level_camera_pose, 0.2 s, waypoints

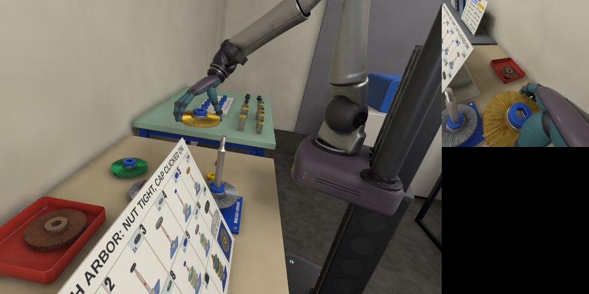R -32 237 706, 11 96 -25, -89 -1 -45, 96, tips 15 -13 121, 21 118 116, 3 118 118, -12 114 118, -28 109 99. Base. Camera 478, 5 41 91, 99 -11 0
R492559427511596475411499455096t500500500i500500500m500500500r500500500l500500500 B500500500

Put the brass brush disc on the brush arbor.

R500550413514596476414499449096t499524504i499489504m500492502r501495502l499502498
